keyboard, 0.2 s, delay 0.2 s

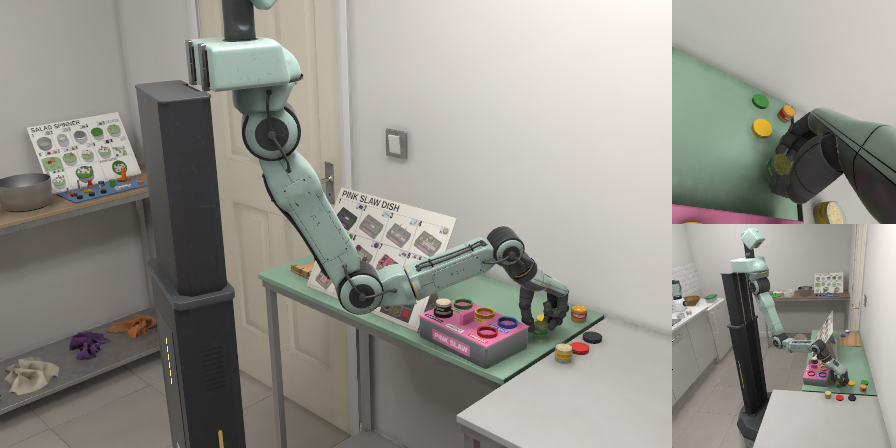R 464 853 1662, 0 100 0, 93 0 38, 31, tips 20 30 148, 31 81 150, 8 81 150, -13 49 76. Base. Camera 891, -1 33 94, 100 4 0

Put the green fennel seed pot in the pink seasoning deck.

> a24 r28 w9 x16 ring 0 0 -1
